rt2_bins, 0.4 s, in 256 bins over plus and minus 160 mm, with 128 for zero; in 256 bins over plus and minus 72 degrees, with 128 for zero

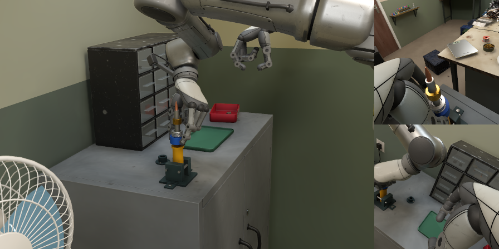R 492 -96 1139, -9 22 -97, 93 37 0, 16, tips 16 28 122, 18 74 124, 7 47 80, -11 43 71. L 551 170 1011, 13 36 -92, 94 -33 0, 19, tips 15 -26 134, 16 -73 135, 7 -49 67, -11 -47 60. Base. Camera -66 1000 1364, 55 -78 -30, -82 -57 -2

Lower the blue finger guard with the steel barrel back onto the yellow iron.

0 128 128 128 128 128 128 215 128 128 128 128 128 128 128 128 128 128 128 128 128 129 128 127 128 42 245 128 128 128 128 128 128 128 128 128 128 128 128 128 128 128
